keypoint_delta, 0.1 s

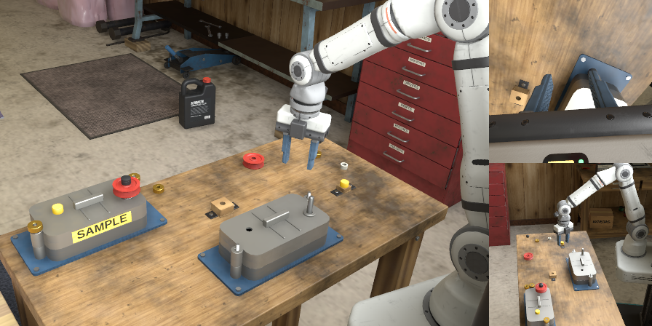R 159 616 1053, 0 100 0, 92 0 -40, 49. Base. Camera 746, 3 51 86, 100 -6 0

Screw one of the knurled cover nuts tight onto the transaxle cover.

R517511551500501492506500510 B500500500
